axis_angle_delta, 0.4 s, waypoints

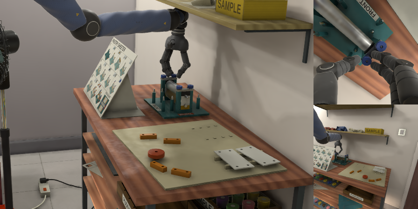R 982 -465 900, 0 4 -100, 0 100 4, 24, tips 0 -24 176, 15 22 178, -15 23 179. Base. Camera -1007 -1558 1464, 82 49 -30, 52 -85 4

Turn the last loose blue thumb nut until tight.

position: -0.1 -0.1 -0.1; rotation: 0.45 -0.23 0.86 0.4; gripper: 1.6; thumb: 0.0 0.4 0.1; index: 0.0 -0.4 0.1; middle: 0.0 -0.5 0.0
